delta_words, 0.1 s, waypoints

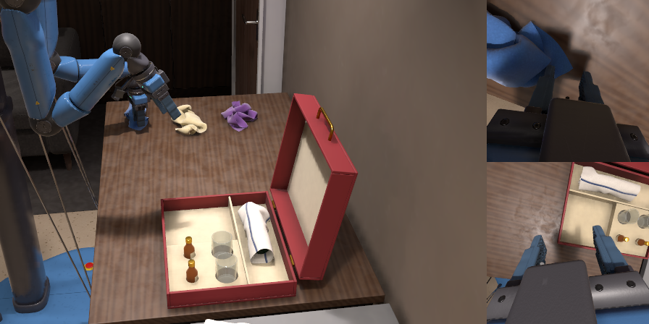R -199 817 1574, 47 88 5, 48 -20 -85, 68. L -386 1130 2098, -2 100 3, 46 4 -89, 37. Base. Camera 1172, 1 53 85, 100 -1 0

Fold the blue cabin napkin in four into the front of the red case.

R right 0 L down 4 tipaway 0 B500500500
